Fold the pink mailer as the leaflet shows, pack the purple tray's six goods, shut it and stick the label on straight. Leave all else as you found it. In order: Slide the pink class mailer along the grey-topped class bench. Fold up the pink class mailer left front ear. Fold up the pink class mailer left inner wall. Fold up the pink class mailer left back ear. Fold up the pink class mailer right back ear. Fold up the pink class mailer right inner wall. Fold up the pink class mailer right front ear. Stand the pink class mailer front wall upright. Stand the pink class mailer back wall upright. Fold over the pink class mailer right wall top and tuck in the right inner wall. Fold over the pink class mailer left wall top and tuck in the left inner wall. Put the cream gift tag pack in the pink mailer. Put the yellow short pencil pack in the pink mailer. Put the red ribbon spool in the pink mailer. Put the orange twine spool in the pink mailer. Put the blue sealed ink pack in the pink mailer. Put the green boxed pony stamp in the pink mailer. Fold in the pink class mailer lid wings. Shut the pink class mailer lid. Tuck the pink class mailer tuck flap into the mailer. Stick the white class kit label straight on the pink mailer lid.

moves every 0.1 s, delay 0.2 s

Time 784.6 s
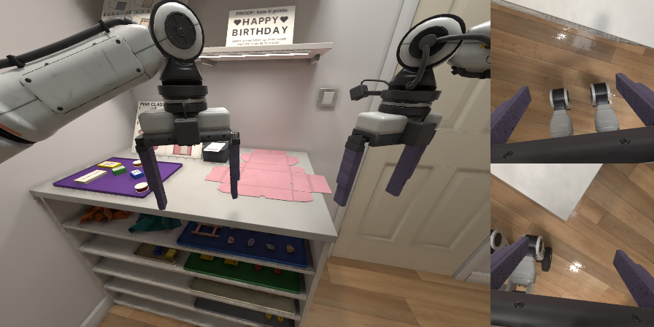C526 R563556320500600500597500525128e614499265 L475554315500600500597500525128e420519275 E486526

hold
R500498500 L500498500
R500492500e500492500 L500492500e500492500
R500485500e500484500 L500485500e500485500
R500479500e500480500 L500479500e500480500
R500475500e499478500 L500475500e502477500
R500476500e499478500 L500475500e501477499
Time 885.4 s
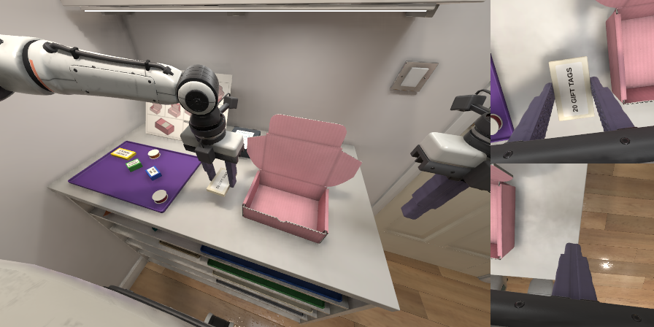C543 R584579294500600500594500466000e626523233 L485590326504599514594501466054e409510306 E517543

L562499487e560496506
L562499487500501499500e560499501
L562499486e559503497
L559502487e555506494
L541517491e539511496
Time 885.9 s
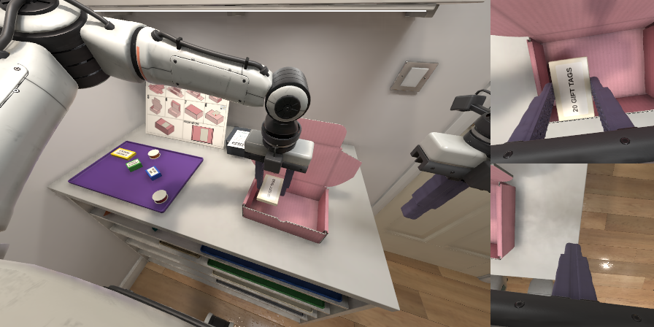C543 R584579294500600500594500466000e626523233 L519589318504599513594501465054e443507311 E517543

L522531496e522516500
L509537500e511519503
L503535501e505519504
L500529500e503514503
L499522500e502510502
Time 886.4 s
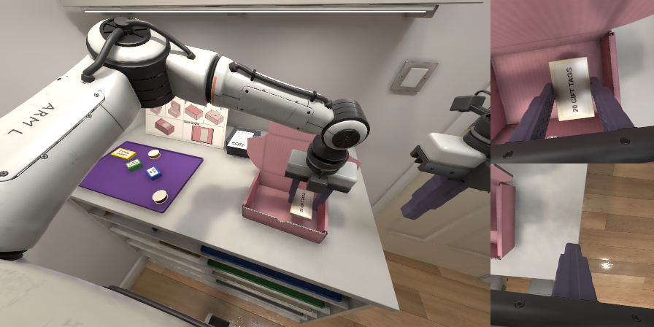C543 R584579294500600500594500466000e626523233 L538599314504599513594501465054e463514310 E517543

L500512500e501505501
hold
hold
L499500500
hold
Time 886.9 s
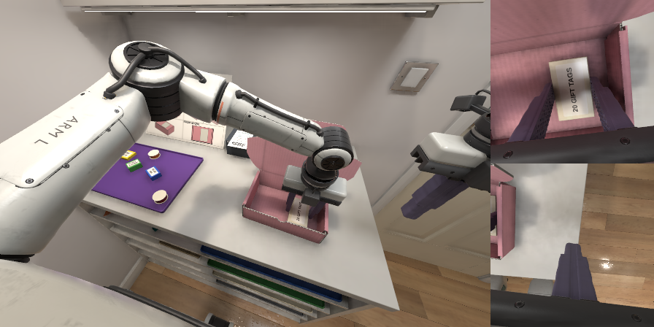C543 R584579295500600500594500466000e626523233 L538611314505599513594500465054e464519311 E517543

hold
L500500500500500500514
hold
hold
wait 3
L500485500
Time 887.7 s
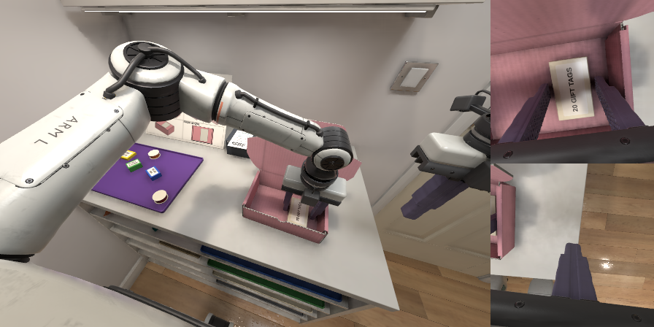C543 R584579294500600500594500466000e626523233 L538611314505599513594500465068e464519311 E517543

L500459500
L489450504
L471460510e466477501
L455476517e453484504
L445490520e445493505
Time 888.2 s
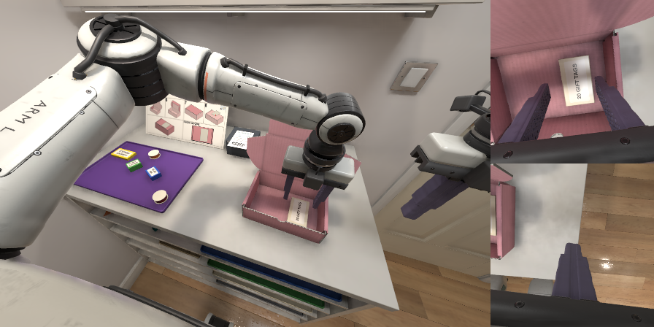C543 R584579295500600500594500466000e626523233 L534595315505599514594500465068e460513311 E517543

L441498521e442498502
L441500521e442502498
L441501522500499501500e445506495
L440501523500497501500e447507491
L440502523500491501500e451506487
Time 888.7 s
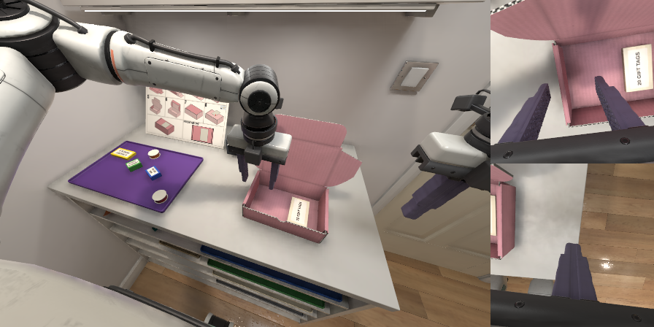C543 R584579294500600500594500466000e626523233 L504590326506599513594499465068e430508311 E517543

L441504524502484502500e457506485
L442506525503480502500e463507485
L442506526503478502500e465509484
L441506526503477503500e470509484
L441506526503477503500e473510484
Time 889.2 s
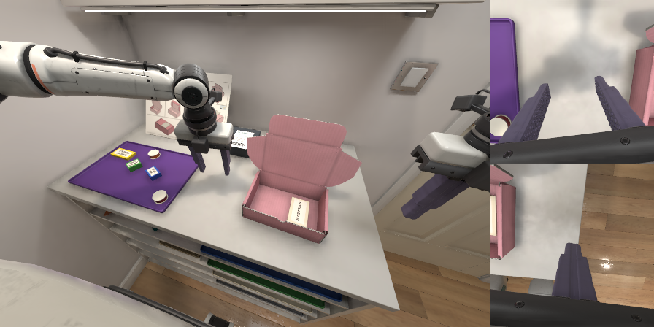C543 R584579295500600500594500466000e626523233 L471592339500599517599501490068e403513304 E517543

L441506526503477502500e476510485
L441506525503477502500e479510486
L441506525503477502500e483509487
L441506525503477502500e486509489
L442505525504478502500e488514492
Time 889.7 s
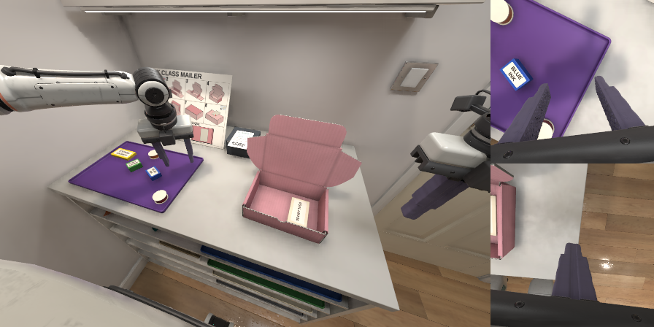C543 R584579295500600500594500466000e626523233 L438596353489597519594504534068e388519294 E517543

L442506525504478503500
L441507524503477503500
L442505524503477502500
L442505525504477502500
L442506525504478502500
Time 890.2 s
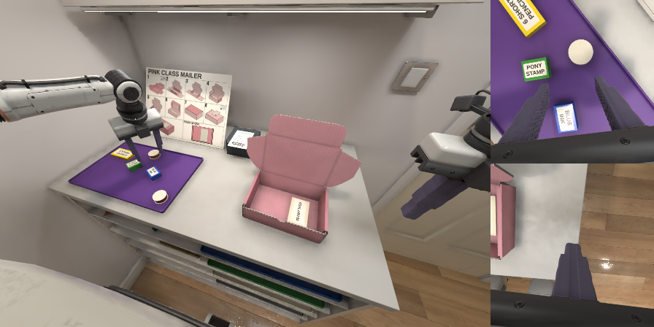C543 R584579294500600500594500466000e626523233 L404599366477596517570504571068e382525290 E517543

L442506525504478502500e513500514
L443505525504478502500
L457503520503483502500
L481502510502492501500
hold
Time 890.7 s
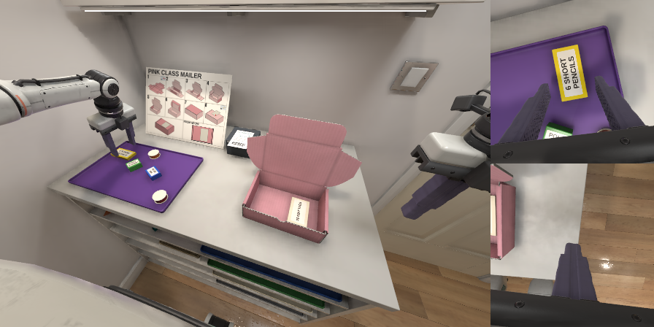C543 R584579294500600500594500466000e626523233 L375602378469594511537501593068e387527296 E517543

hold
hold
hold
hold
hold
L500500501
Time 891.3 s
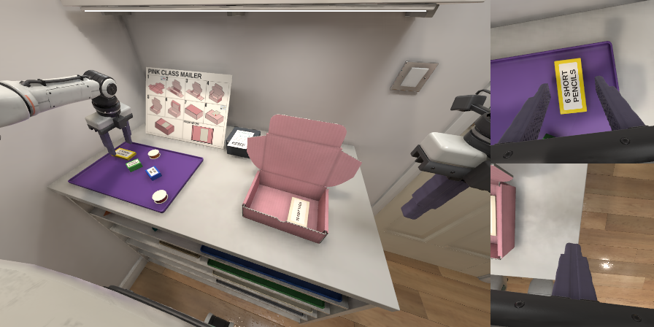C543 R584579295500600500594500466000e626523233 L370602380468594511530500595068e390528299 E517543

hold
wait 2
L498507499500501500503
L496514498500502500500
L496517499
L498516500
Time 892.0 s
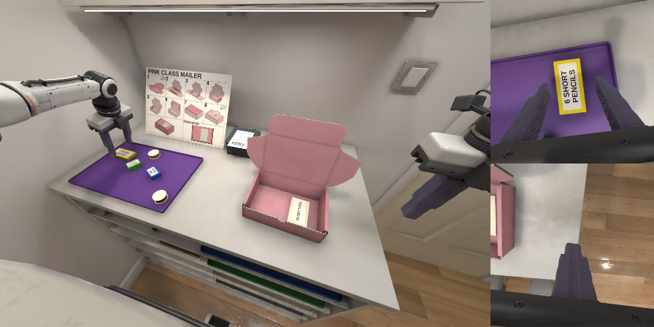C543 R584579295500600500594500466000e626523233 L369603380468594511531500595068e390529299 E517543

L500510500
hold
hold
hold
hold
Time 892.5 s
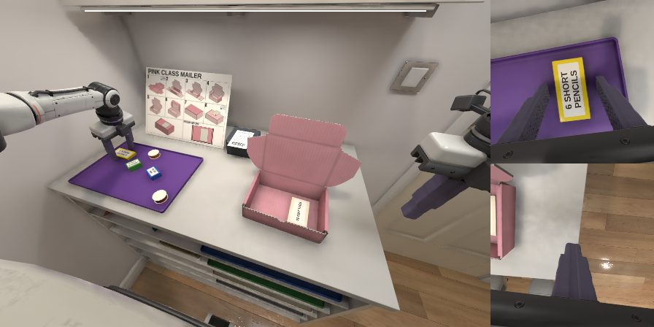C543 R584579294500600500594500466000e626523233 L368610380468594511532500595071e389531299 E517543

hold
hold
hold
L499500499
hold
hold
hold
L500500500500500500466
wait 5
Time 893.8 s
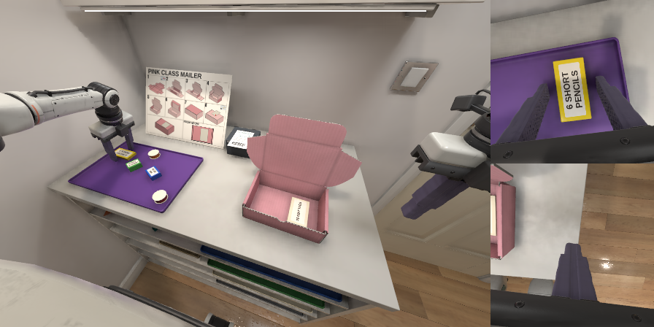C543 R584579295500600500594500466000e626523233 L368610380468594511532500595068e389531298 E517543

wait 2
L500499500500500500492
hold
L504487499500501500500
L511466496500504500500
L525461490500510500500
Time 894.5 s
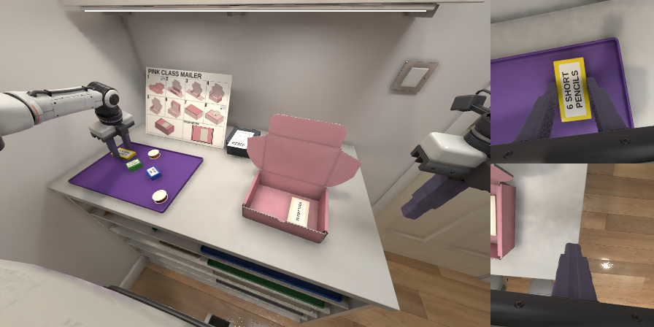C543 R584579294500600500594500466000e626523233 L368609379468594511532500595044e389531298 E517543

L542477483499516500500e483488480
L554492479499520500500e485492482
L558497477499522500500
L559497477499523500500
L559497477499522499500
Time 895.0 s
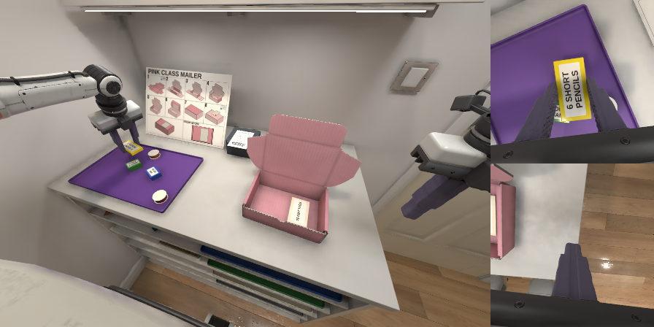C543 R584579294500600500594500466000e626523233 L389596372471594520557499582044e381525290 E517543

L559498477499522499500
L560498477499523500500e504493503
L560497476499523500500
L560496476499522499500
L560498476499522499500
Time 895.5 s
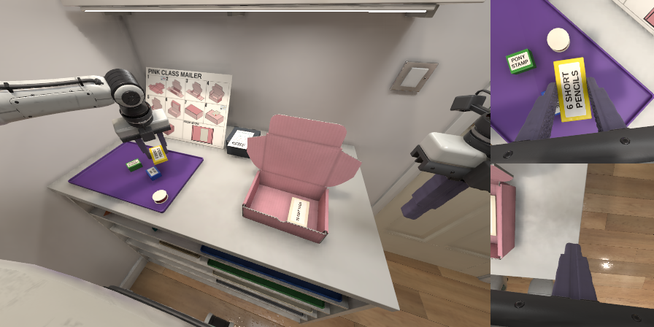C543 R584579294500600500594500466000e626523233 L422594360482593530586500551044e380524287 E517543

L560498476499522500500e517489515
L560497476499522500500e520486516
L559496476499523499500e522488516
L559496476499523499500e525489517
L559497476499522499500e529489518
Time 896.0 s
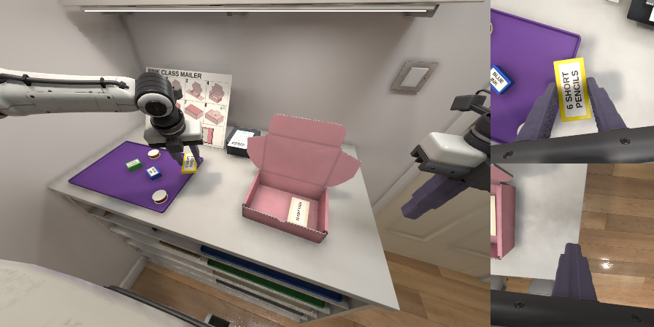C543 R584579294500600500594500466000e626523233 L455592347495594535599501511044e388519294 E517543

L559497476500521499500e533489518
L559496475500521499500e536489517
L558496475500517500500
L557497476499510500500
L557498477
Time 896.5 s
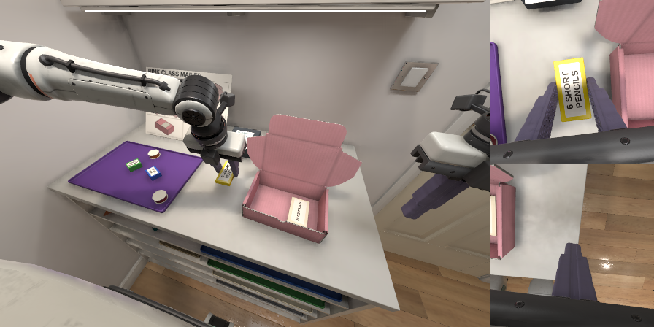C543 R584579295500600500594500466000e626523233 L488589334510594533596501471044e405512305 E517543

L556500478500501499500e557492509
L545509482e548497505
L527524489e531508505
L512535495e517516507
L503537499e508519507
